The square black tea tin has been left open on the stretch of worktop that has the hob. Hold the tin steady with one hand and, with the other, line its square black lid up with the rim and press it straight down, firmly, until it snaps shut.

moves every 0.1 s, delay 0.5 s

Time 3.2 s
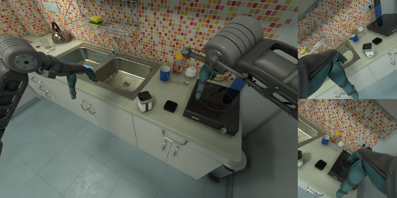C548 R550574335500600500546500589096t515488623i521606624m504606625r487607622e588545237 L432589345500600499454499411096t515512623i521394624m504394625r487393622e370598277

hold
B500500505
B500500517
B500500533
B500500548
B500500559
B500500567
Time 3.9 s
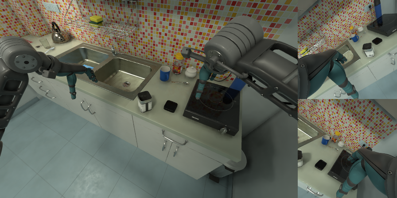C548 R549574335500600500546500589096t515488623i521606624m504606625r487607622e587545237 L432589345500600499454499411096t515512623i521394624m504394625r487393622e370598277

B500500570
B500500569
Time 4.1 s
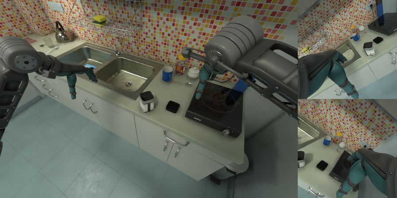C548 R548574336500600500545500589096t515488623i521606624m504606625r487607622e587545237 L430589345500600499455499411096t515512623i521394624m504394625r487393622e369598277

B500500563
B500500554
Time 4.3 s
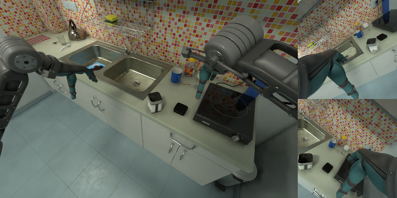C549 R547576334500600500545500589096t515488623i521606624m504606625r487607622e588547235 L430591343500600499456499410096t515512623i521394624m504394625r487393622e370599276

B500500541
B500500525
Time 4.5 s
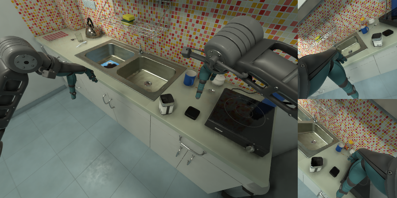C548 R544573337500600500546500589096t515488623i521606624m504606625r487607622e584543237 L427587347500600499454499411096t515512623i521394624m504394625r487393622e367596281

hold
hold
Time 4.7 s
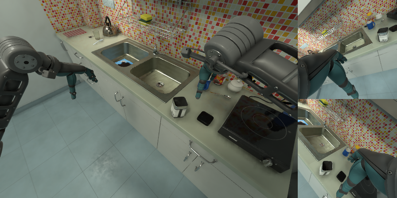C549 R543573338500600500544500590096t515488623i521606624m504606625r487607622e585544240 L426588346500600499457499410096t515512623i521394624m504394625r487393622e367597278

hold
hold
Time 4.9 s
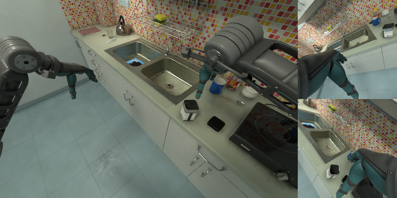C548 R550574333500600500546500589096t515488623i521606624m504606625r487607622e590544234 L433588342500600499455499411096t515512623i521394624m504394625r487393622e372597275

hold
R506507500500502500500 L511505501499499496500
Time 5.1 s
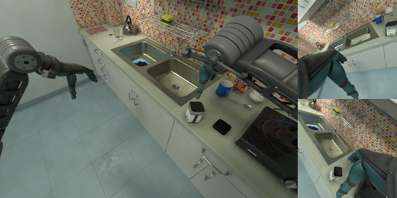C548 R551576333500600500547500588096t515488623i521606624m504606625r487607622e588547235 L433591345500600499453499412096t515512623i521394624m504394625r487393622e370600278

R512514501500503500500 L523510503498497492500
R519522502500505500500 L536515504497496488500
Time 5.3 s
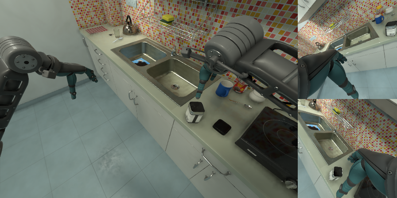C548 R551576333500600500548500588096t515488623i521606624m504606625r487607622e588547235 L434591345500600499453499412096t515512623i521394624m504394625r487393622e370600278

R523526502500506500500 L543519505496495485500
R525529502500507500500 L547521506496494484500
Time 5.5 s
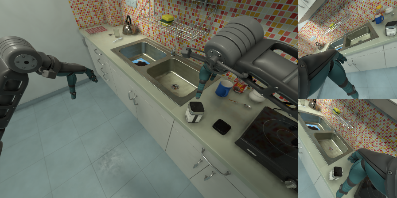C548 R548576334500600500546500589096t515488623i521606624m504606625r487607622e586546237 L430591345499600499454499411096t515512623i521394624m504394625r487393622e368599277

R525529502500507500500 L548521506496494483500
R525530502500507500500 L548521506496494483500
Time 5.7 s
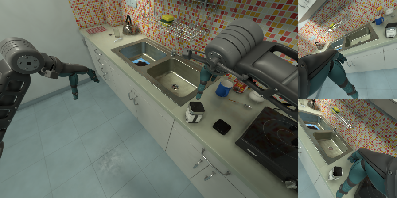C548 R553578333500600500549500587096t515488623i521606624m504606625r487607622e588547235 L437592346503600498454500411096t515512623i521394624m504394625r487393622e371600278

R525529502500506500500 L548521505496494483500
R524529502500506500500 L548521505496494483500
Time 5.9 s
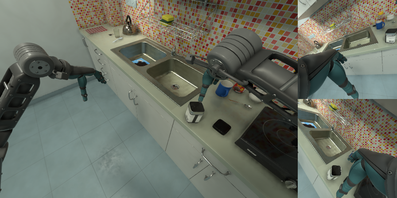C548 R554583335500600500551500586096t515488623i521606624m504606625r487607622e588549236 L442595346513599496458502409096t515512623i521394624m504394625r487393622e369601278

R525528502500507500500 L547522505496494484500
R525529502500507500500 L547522505496494484500
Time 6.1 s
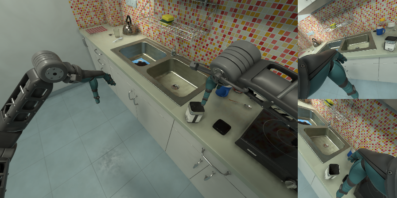C548 R562589334500600500557500582096t515488623i521606624m504606625r487607622e592552234 L456600347524597494462504408096t515512623i521394624m504394625r487393622e375604281

R525529502500507500500 L547522505496494483500
R525529502500507500500 L547522505496494483500
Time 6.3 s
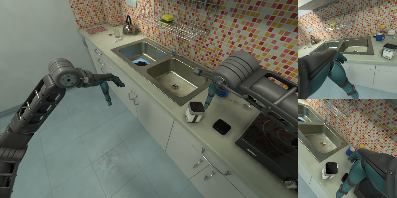C548 R568595334500600500561500579096t515488623i521606624m504606625r487607622e594554233 L467604349536593492466505406096t515512623i521394624m504394625r487393622e379609282

R525529502500507500500 L548522505496494484500
R524529502500507500500 L548523505496494484500
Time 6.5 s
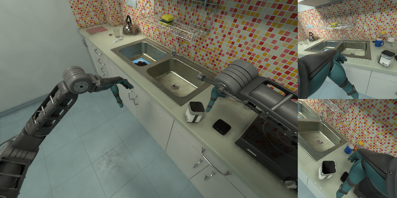C548 R570601336500600500563500578096t515488623i521606624m504606625r487607622e594557234 L474609350548587492472506404096t515512623i521394624m504394625r487393622e382615282

R524529502500506499500 L548523505496494483500
R524529502500506499500 L548523505496494483500
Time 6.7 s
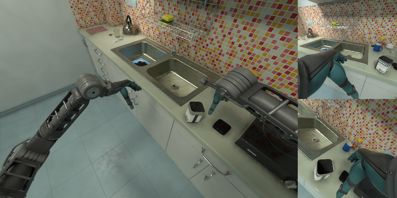C548 R575608337500600500567500574096t515488623i521606624m504606625r487607622e595560234 L485613351558581491477506403096t515512623i521394624m504394625r487393622e388621282

R523530502500506500500 L548524504496494484500
R522530502 L546526503496494487500
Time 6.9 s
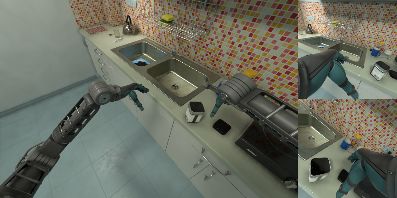C548 R584614336500600500572500570096t515488623i521606624m504606625r487607622e597563232 L499617351568573491481505402096t515512623i521394624m504394625r487393622e398628282

R522531501 L544529502497495490500
R521532501 L541533501499497494500
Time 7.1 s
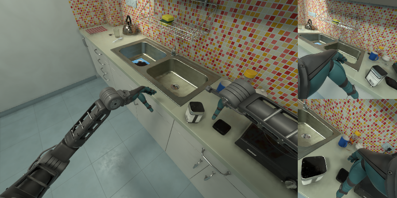C548 R586620338500600500574500567096t515488623i521606624m504606625r487607622e596566234 L506622353577564493487504401096t515512623i521394624m504394625r487393622e403634279

R520531502 L538534500
R514523502 L528527500500500500500e517500500
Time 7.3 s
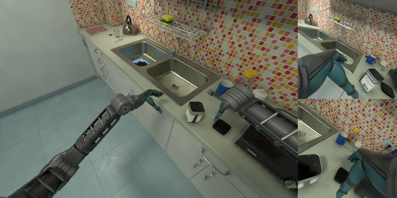C548 R594627336500600499578500562096t515488623i521606624m504606625r487607622e598569232 L521626353584553493490502401096t515512623i521394624m504394625r487393622e414639277

R509514501 L518517500e505497506
R504507501 L507508500e500497505
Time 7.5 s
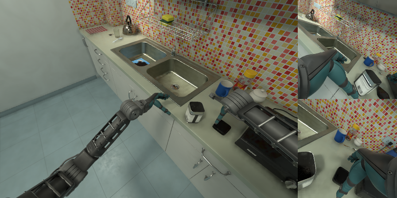C548 R596633339500600500578500562096t515488623i521606624m504606625r487607622e596572235 L527631355589545496496500400096t515512623i521394624m504394625r487393622e421643272

hold
L500501500
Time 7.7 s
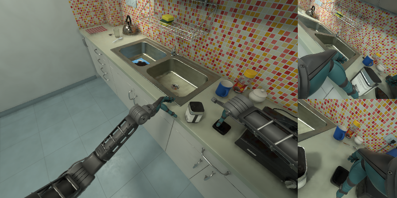C548 R600640339500600499578500562096t515488623i521606624m504606625r487607622e596575234 L536639355591542497497500400096t515512623i521394624m504394625r487393622e428645270

hold
hold
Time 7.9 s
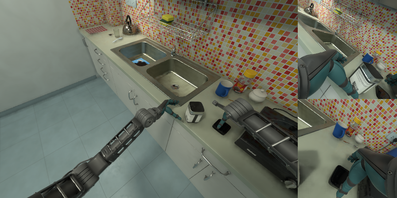C548 R603644339500600499578500562096t515488623i521606624m504606625r487607622e596578235 L542644355591542497497500400096t515512623i521394624m504394625r487393622e433645270

hold
R500510500 L508502500
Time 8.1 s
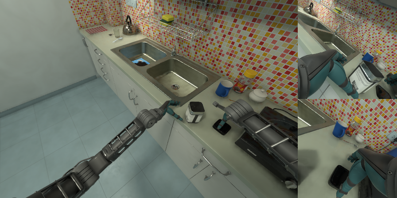C548 R604645339500600500578500562096t515488623i521606624m504606625r487607622e596579235 L543645355591542497497500400096t515512623i521394624m504394625r487393622e433644271

R501521500 L519503500e511496506
R501527499 L528503499e513492512
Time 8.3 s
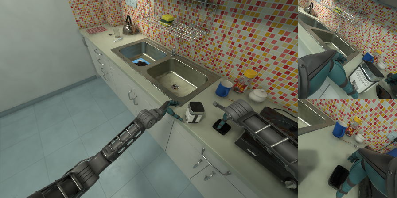C548 R604646339500600500578500562096t515488623i521606624m504606625r487607622e596579235 L543645355591542497497500400096t515512623i521394624m504394625r487393622e433644271

R501525500 L531503500e514489515
R500521500 L531504499e516488515
R500516500 L529504499e517490511
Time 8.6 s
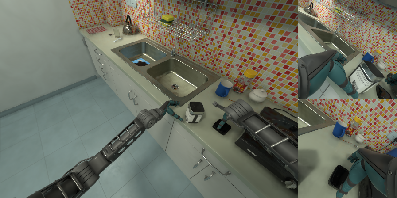C548 R604646339500600500578500562096t515488623i521606624m504606625r487607622e596579235 L543645355591542497497500400096t515512623i521394624m504394625r487393622e433644271

R500512499 L521503499
R499513498 L513502499
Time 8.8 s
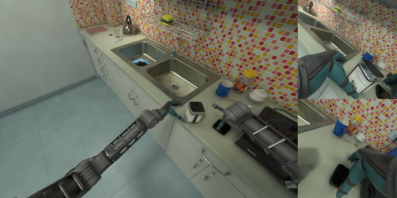C548 R607650337500600500579500561096t515488623i521606624m504606625r487607622e597581233 L550646353591542496495500400096t515512623i521394624m504394625r487393622e438644272

Rm501504501 L504502499
Rm501506501 L501500499
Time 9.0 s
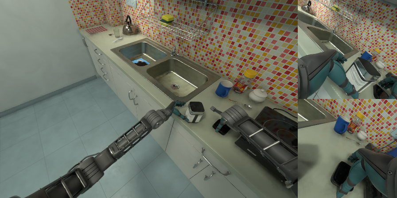C548 R607655337500600500579500561096t515488623i521606624m504606625r487607622e596584234 L557647353591542496495500400096t515512623i521394624m504394625r487393622e441641276

hold
Rm502507502
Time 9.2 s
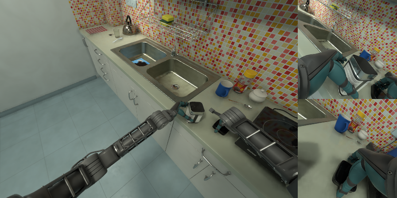C548 R604657340501600501578499562096t515488623i521606624m503604625r487607622e593585236 L560648355591542497497500400096t515512623i521394624m504394625r487393622e442639278

Rt501502501m502508502
Rm502509502
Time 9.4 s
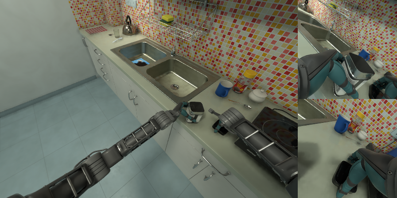C548 R605657340502600502579497562096t515487623i521606624m503603624r487607622e593585236 L563648354591542497497500400096t515512623i521394624m504394625r487393622e445638278

Rm502510501
Rm503511500
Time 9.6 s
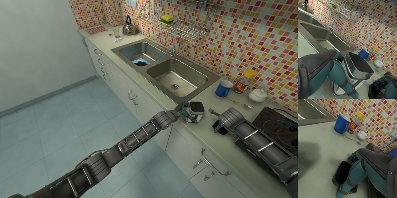C548 R605657340503600502579497562096t515487623i521606624m503602624r487607622e593585236 L563648354591542497497500400096t515512623i521394624m504394625r487393622e445638278

hold
Rm503510499 L498500500
hold
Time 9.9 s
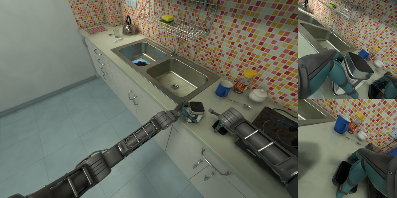C548 R604657340503600502579496562096t515487623i521606624m503602625r487607622e593585236 L563648354591542497497500400096t515512623i521394624m504394625r487393622e445638278

hold
Rt502502501m501502500
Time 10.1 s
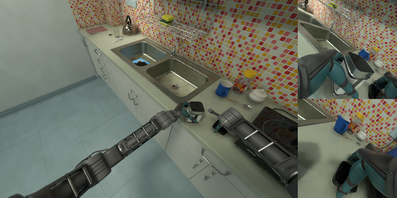C548 R604657340503600502579496562096t515488623i521606624m503603626r487607622e593585236 L563648354591542497497500400096t515512623i521394624m504394625r487393622e445638278

Rm500500501
R499508496t501506502i500495501m499490501r500495500 Lt500489501i500511501m500512500r500512500
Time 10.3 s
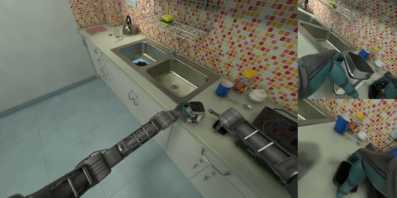C548 R604657340503600502579496562096t514487623i521606624m504608626r487607622e593585236 L563648354591542497497500400096t515512623i521394624m504394625r487393622e445638278

R499502497m499489501
R500499498i500493501r500495500 L499501499500501500500t500487501i500513500m500512500r500511500
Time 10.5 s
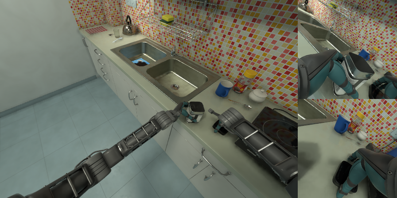C548 R604657340503600502579497562096t514487623i521606624m505612625r487607622e593585236 L563648355591542497497500400096t515512623i521394624m504394625r487393622e445638278

Rt500505501i500494500r500495500 Lt500497500i500499500m500501500r500506500
Rt499505500i500495500m499493501r500495500 Lt500489501i500505501m500503500r500506500
Rt499504500i500496500r500495500 Lt501474499i500514500m500508499r500505500
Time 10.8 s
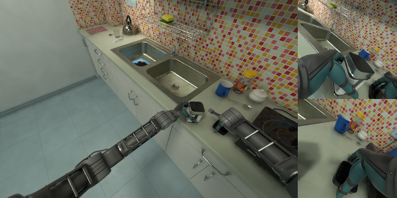C548 R605657340502600501578497562096t515487623i521606624m505613624r487607622e593585236 L563648355591542497497500400096t515512623i521394624m504394625r487393622e445638278

Rt500504500i500495500m500494500r500495500 L500500500t502460495i499524499m500513499r500504500
Rt500505500i500495500m500494500r500495500 Lt502461493i499522498m500511499r500507500
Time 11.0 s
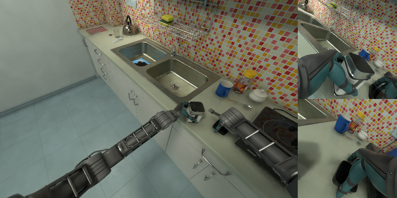C548 R605657340502600501578498562096t515489623i521602625m505610624r488603622e593585236 L563648355591542497497500400085t515504624i521404626m504403625r488403622e445638278

Ri500495500m500494500r500495500 Lt502461492i499524498m500513499
Rt500499500i500500501m500494501r500495500 Lt502463493i500523498m500512499
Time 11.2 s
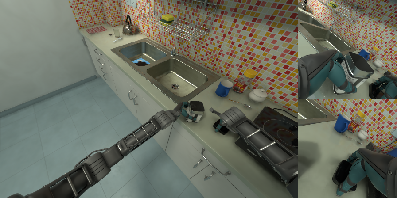C548 R605657340501600500578499562094t516492624i521597626m505605625r488600622e593584236 L563648354591542497496500400078t515500624i521407625m504407625r488407622e445638279

Ri500501500m500494501r500495500 Lt501466494i500521498m500511499
Rm500494501r500499500 Lt500470495i500518499m501509499r501505500
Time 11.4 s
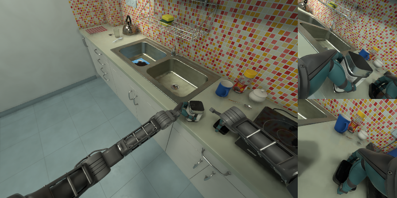C548 R605657340501600500578499562088t515496624i521595625m504603625r488597622e593584236 L563648354591542497496500400070t515494625i521410626m504409625r487409622e445638279

R499497499i500502499r500501500 Lt500475497i500515500m501507500
R499488499m500495500 Lt499480498i500512500m500505500r501504500
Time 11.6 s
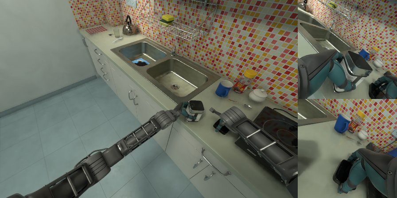C548 R605657340501600500578499562084t515497624i521592625m504601625r488594622e593584236 L563648355591542497496500400068t516493625i521410626m504410625r487410622e445638279

R495477502500496500500i500501500m500495500 Lt499485499i500508500m500504500r500502500
R490469505500490500500m500495500 Lt499488500i500507500m500503500
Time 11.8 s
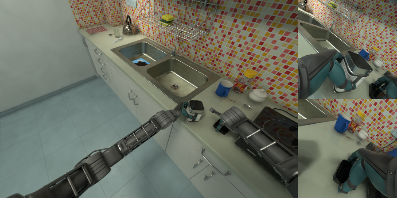C548 R605657340501600500578499562083t515497624i521592625m504599625r488591622e593584236 L563648355591542497496500400068t516493625i520411626m504410625r487410622e445638279

R483466507500485500500m500495500 Lt499490500i500505500m500502500
R479465509500483501500m500495500
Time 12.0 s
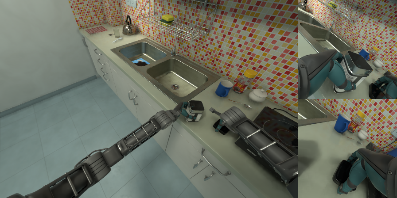C548 R605657340501600500578499562084t515495624i521593625m504597625r488589622e593584236 L563648355591542497496500400068t516494625i521411625m504410625r487411622e445638279

R478466509500482500500m500495500 Lt500483499i500508500m500504500
R478467509500481500500m500495500 Lt501477499i500512500m500506500r500503500
